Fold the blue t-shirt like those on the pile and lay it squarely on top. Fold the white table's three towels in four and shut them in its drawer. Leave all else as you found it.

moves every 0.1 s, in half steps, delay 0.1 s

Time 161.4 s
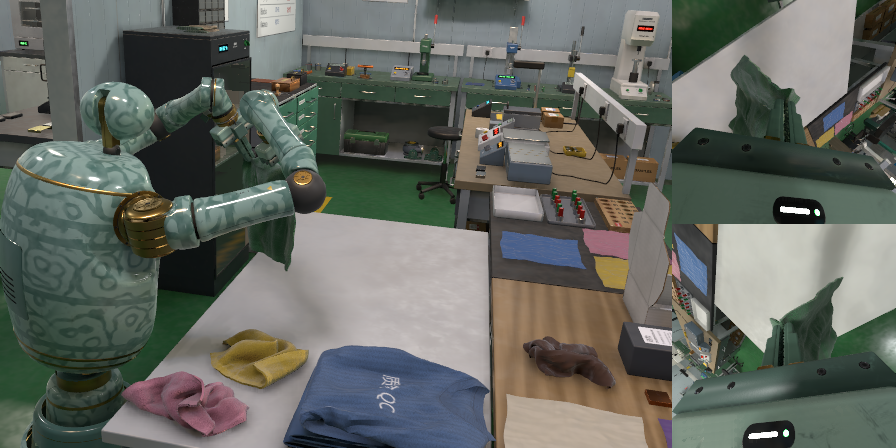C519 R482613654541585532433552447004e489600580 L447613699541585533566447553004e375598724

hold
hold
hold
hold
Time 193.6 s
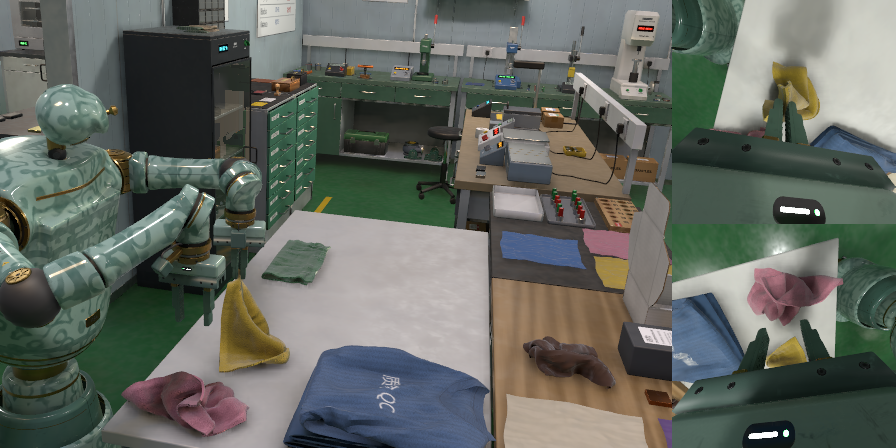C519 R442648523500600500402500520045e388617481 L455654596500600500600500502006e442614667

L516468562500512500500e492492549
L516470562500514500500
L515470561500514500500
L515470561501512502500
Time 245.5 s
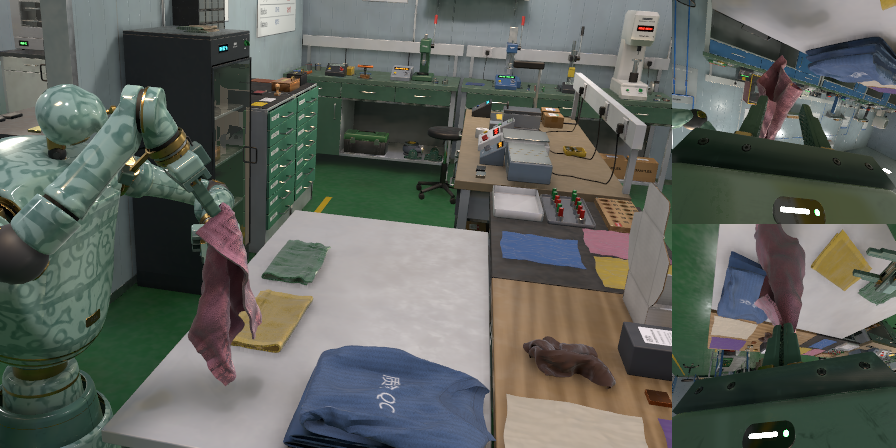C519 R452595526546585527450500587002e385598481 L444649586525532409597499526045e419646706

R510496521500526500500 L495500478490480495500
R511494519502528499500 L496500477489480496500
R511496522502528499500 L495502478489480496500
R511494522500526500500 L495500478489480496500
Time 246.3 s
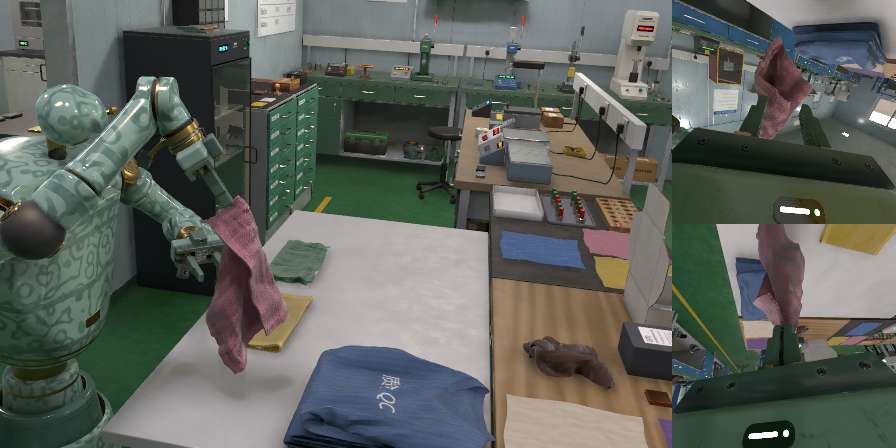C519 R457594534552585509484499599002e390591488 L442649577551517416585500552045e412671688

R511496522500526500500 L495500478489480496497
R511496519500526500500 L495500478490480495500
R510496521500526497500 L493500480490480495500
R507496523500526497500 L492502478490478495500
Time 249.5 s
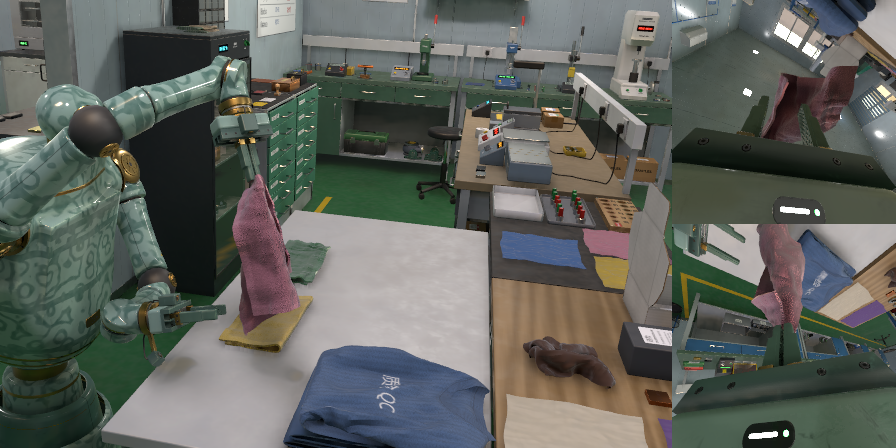C519 R465590563530584456584499555002e396564542 L450655549597478487519526595042e397681627

hold
R500498500
hold
hold
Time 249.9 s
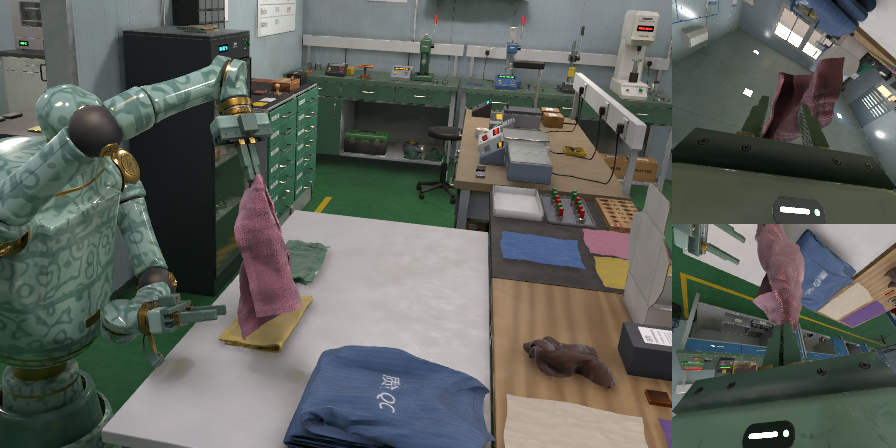C519 R465590562530584456584499555002e396564542 L450655549597478487519526595042e397681627

hold
hold
hold
hold
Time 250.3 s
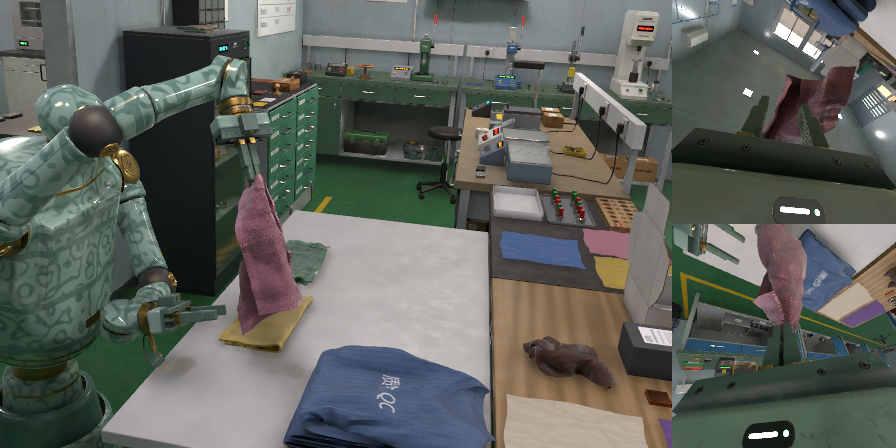C519 R465590562530584456584499555002e396564542 L450655549597478487519526595042e397681627

hold
hold
hold
hold
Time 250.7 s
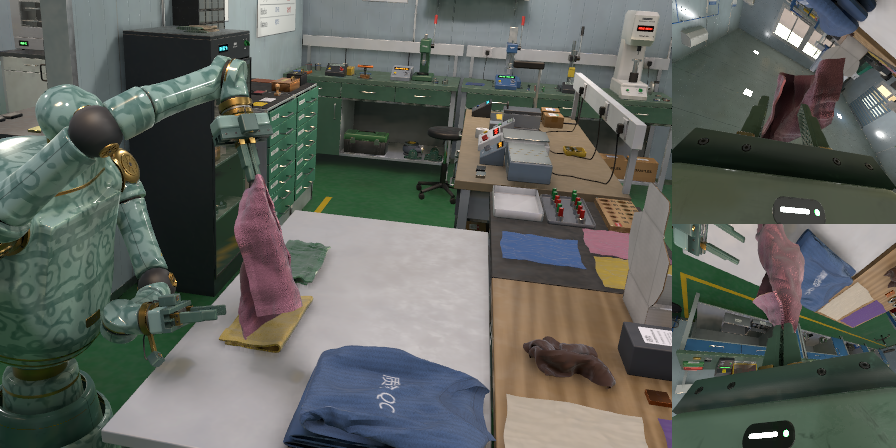C519 R465590562530584456584499555002e396564542 L450655549597478487519526595042e397681627

hold
hold
hold
hold
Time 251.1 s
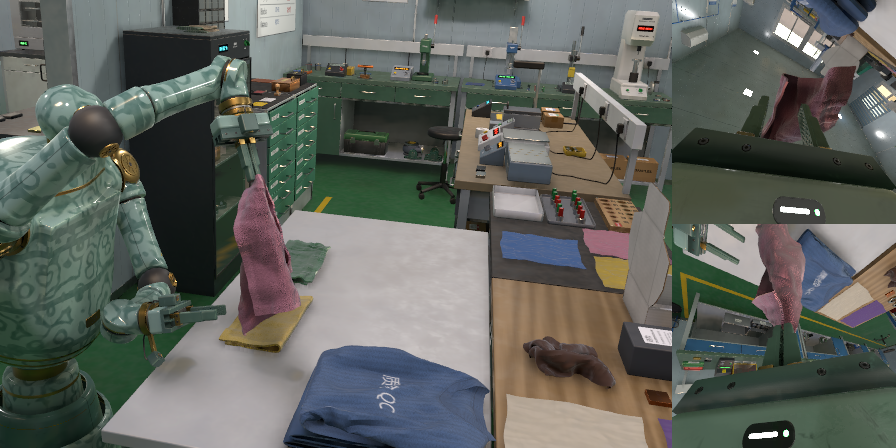C519 R465590562530584456584499555002e396564542 L450655549597478487519526595042e397681627

hold
hold
hold
hold
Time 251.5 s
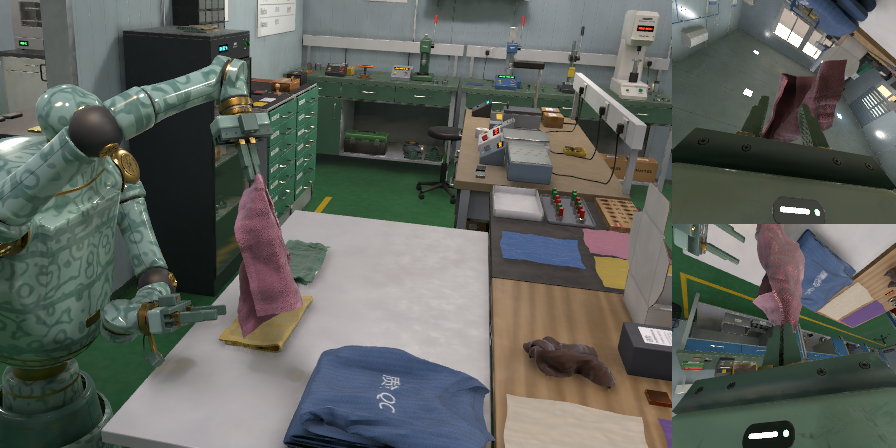C519 R465590562530584456584499555002e396564542 L450655549597478487519526595042e397681627

hold
hold
hold
hold
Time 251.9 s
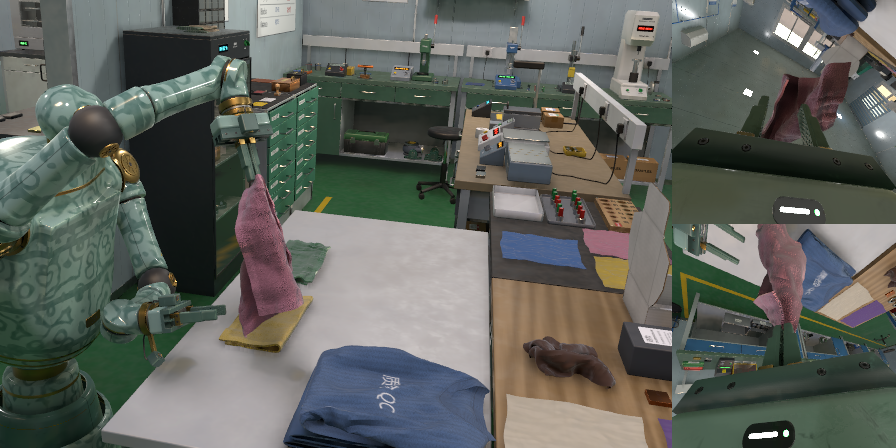C519 R465590562530584456584499555002e396564542 L450655549597478487519526595042e397681627

hold
hold
hold
hold
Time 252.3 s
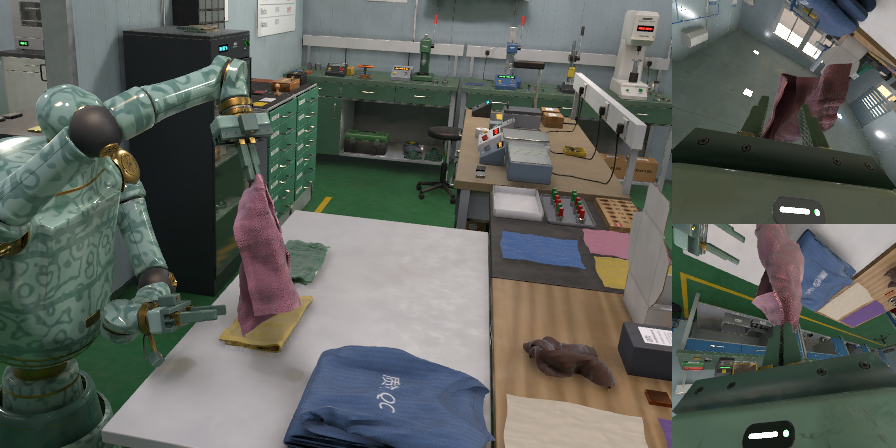C519 R465590562530584456584499555002e396564542 L450655549597478487519526595042e397681627

hold
hold
hold
hold
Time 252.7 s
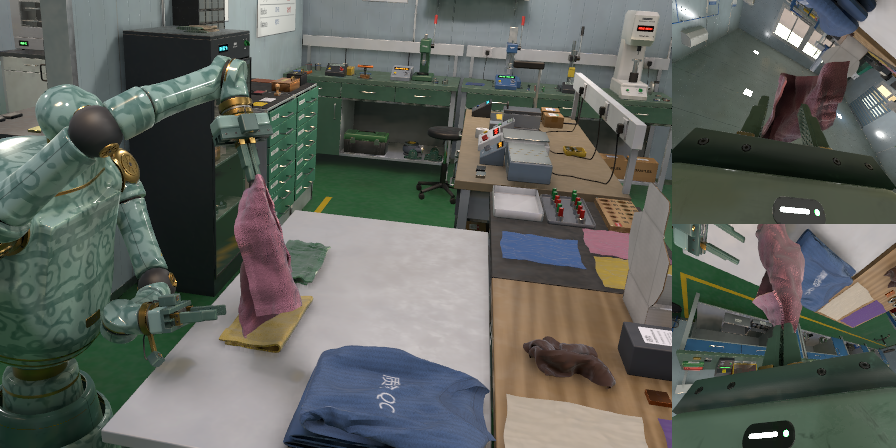C519 R465590562530584456584499555002e396564542 L450655549597478487519526595042e397681627

hold
hold
hold
hold
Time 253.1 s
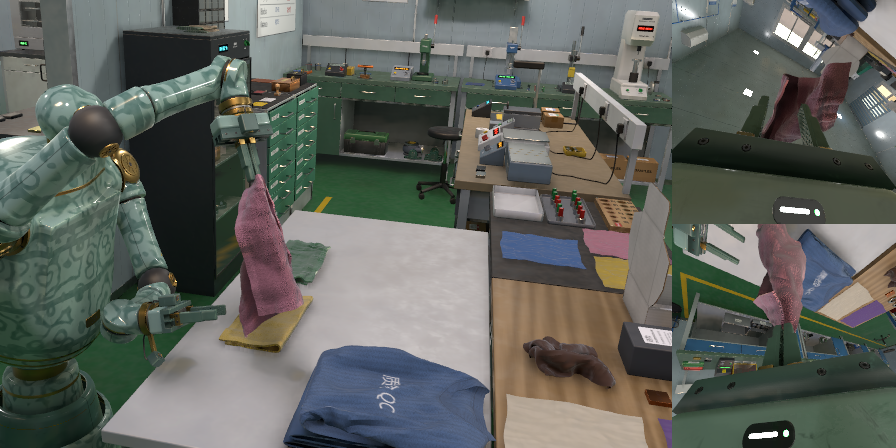C519 R465590562530584456584499555002e396564542 L450655549597478487519526595042e397681627

hold
hold
hold
hold
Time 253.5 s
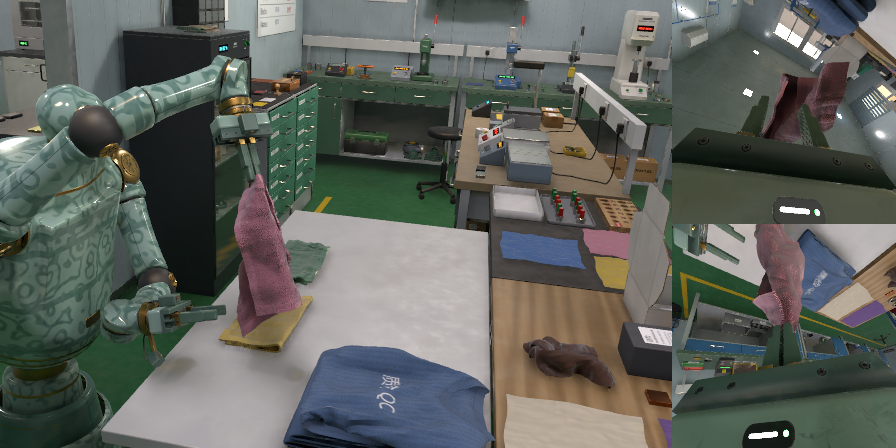C519 R465590562530584456584499555002e396564542 L450655549597478487519526595042e397681627

hold
hold
hold
hold
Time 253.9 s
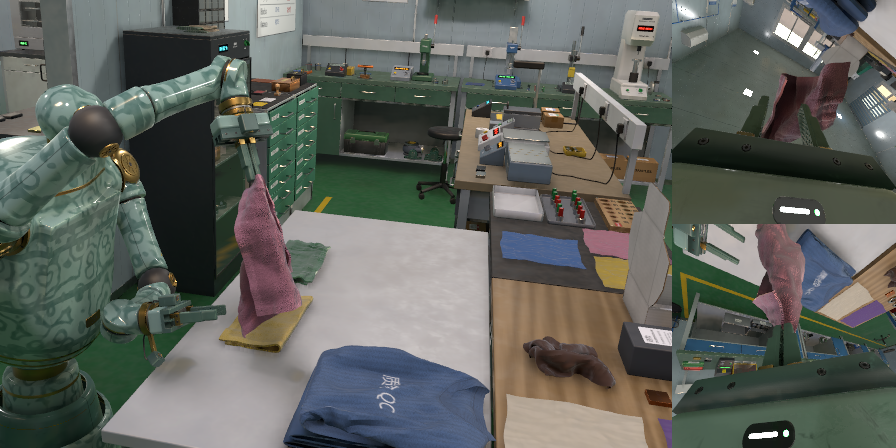C519 R465590562530584456584499555002e396564542 L450655549597478487519526595042e397681627

hold
hold
hold
hold
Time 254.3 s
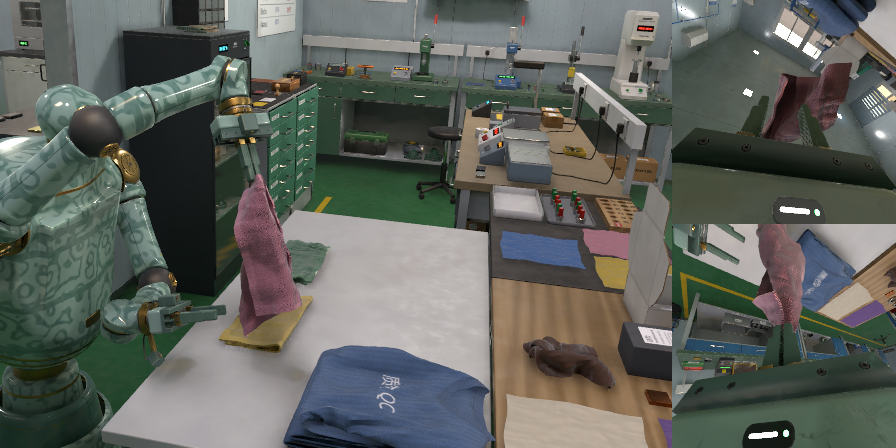C519 R465590562530584456584499555002e396564542 L450655549597478487519526595042e397681627

hold
hold
hold
hold
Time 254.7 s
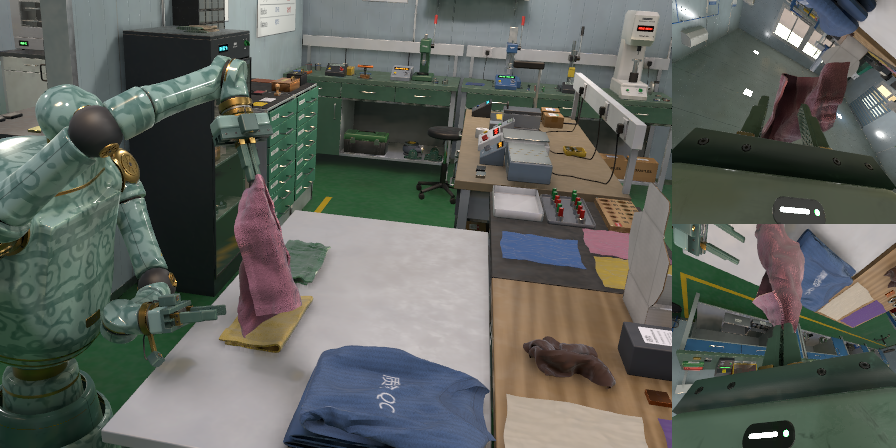C519 R465590562530584456584499555002e396564542 L450655549597478487519526595042e397681627

hold
hold
hold
hold
L506496498502498499497
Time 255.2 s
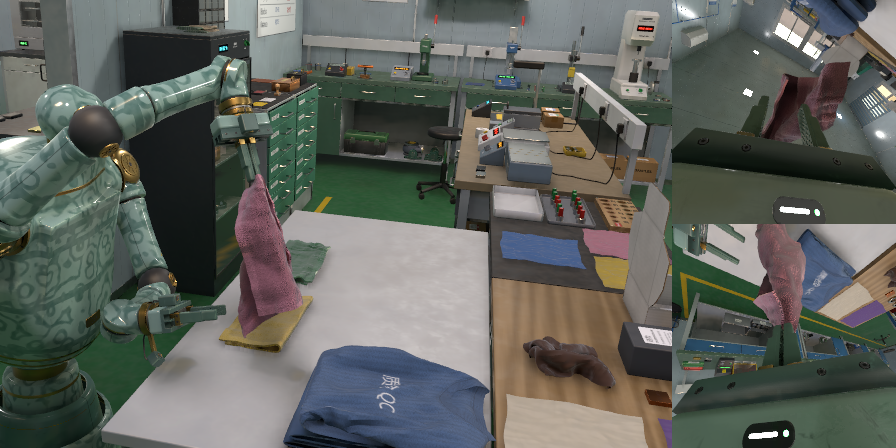C519 R465590562530584456584499555002e396564542 L450655549597478487519526595042e397681627

L512494495503494497500
L522492492505488496500
L528492490506486495500
L519494492505492496500e520476480
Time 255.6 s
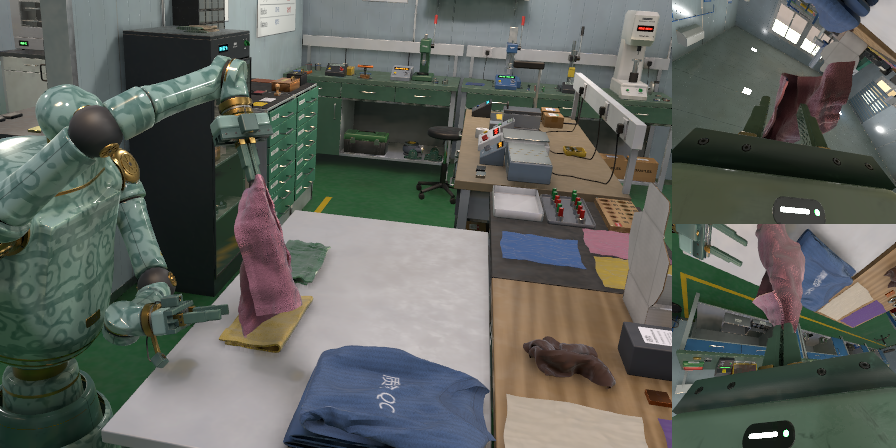C519 R465590562530584456584499555002e396564542 L453654548597476491515523596039e397679625

Le533476496
L500498500500500500497e538476502
L503496497502498499496e535474494
R497500500501502502500 L518494493505492496500e524472482
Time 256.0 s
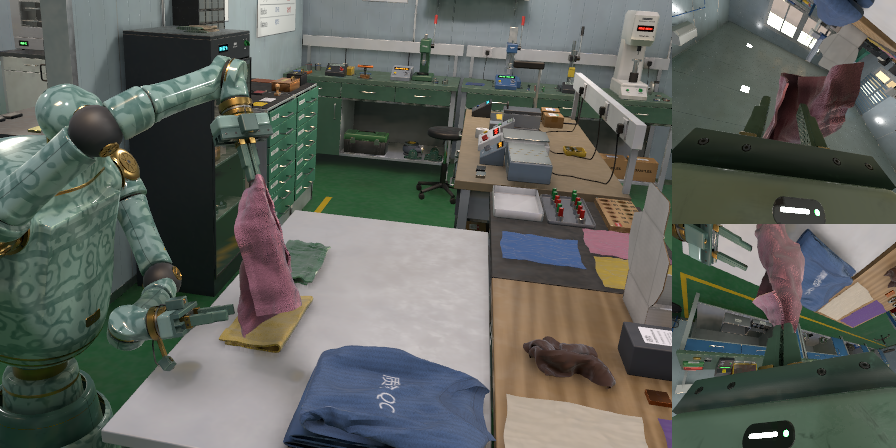C519 R465590562530584456584499555002e396564542 L455654547596474494512522597036e403674622

L529490488506486495500e510470468
L532488486509484495500e501470460
L534488487507486496500e502470465
L540486495505492496500
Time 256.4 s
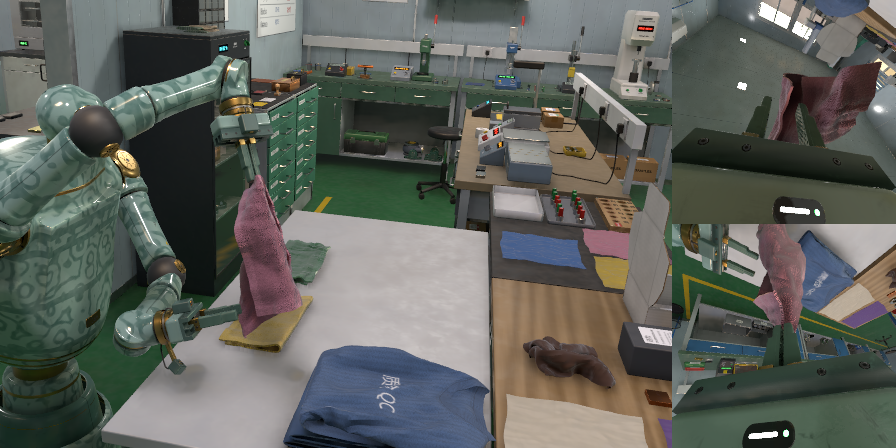C519 R465590562529585456584499554002e396564542 L461652544596471501504517598035e405668616

R500498500 L547484500502498499500
L549484503
L547484503
L535486502
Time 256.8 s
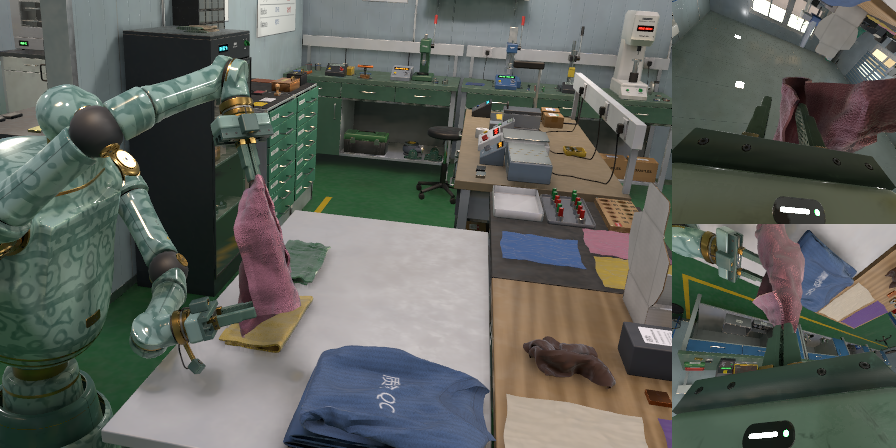C519 R465590562529585456584499554002e397564542 L470649544595470504501515599035e408663614

L521492500
L508496501
hold
hold
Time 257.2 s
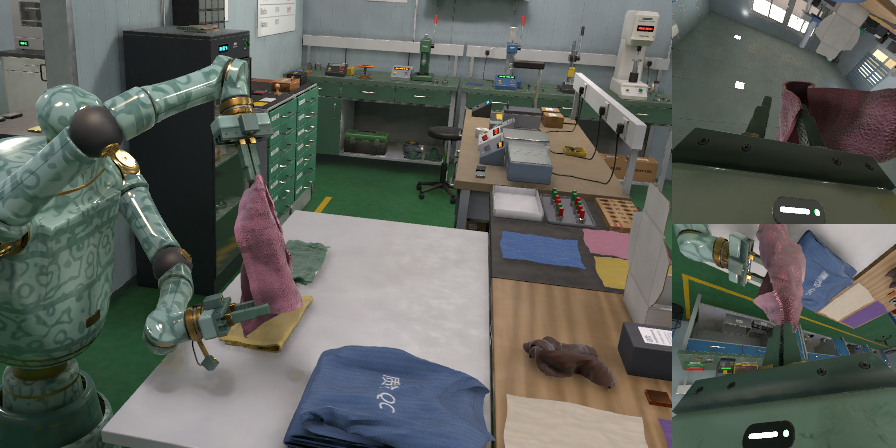C519 R465590562529585456584499554002e397564542 L476647544595470504501515599035e411660613

L498500501500500500487
R498498501
hold
hold
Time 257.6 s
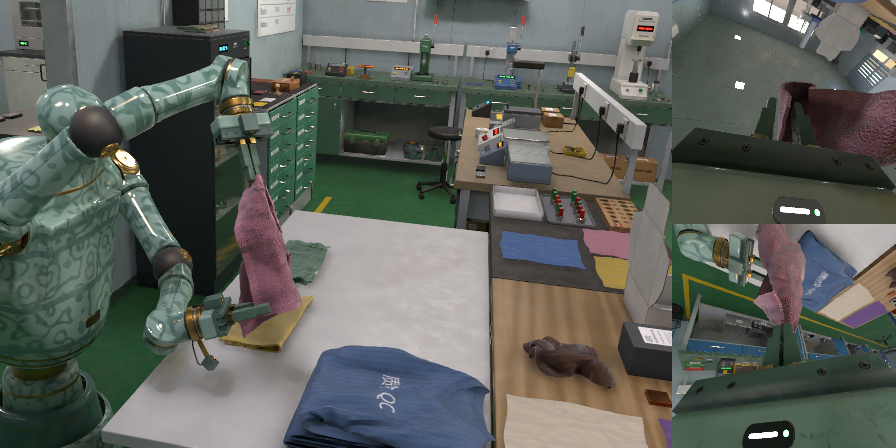C519 R465590562529585456584499554002e397564542 L476647544595470504501515599022e411660613

L500498500500500500478
hold
hold
hold
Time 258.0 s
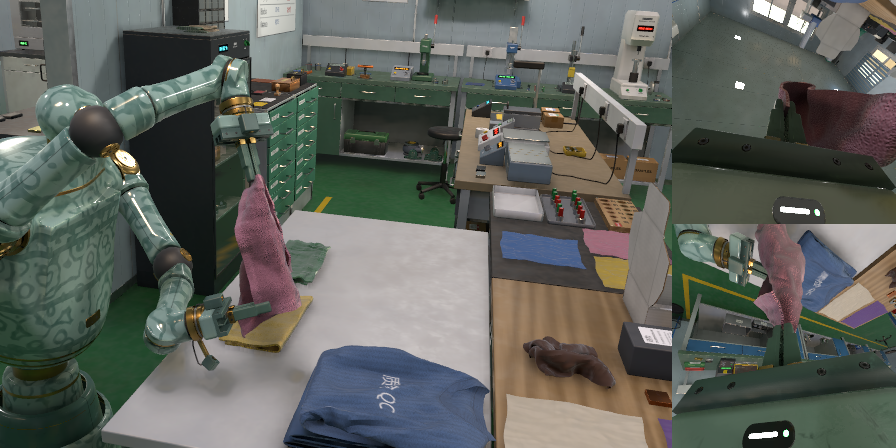C519 R465590562529585456584499554002e397564542 L476647544595470504501515599003e411660613

hold
hold
hold
hold
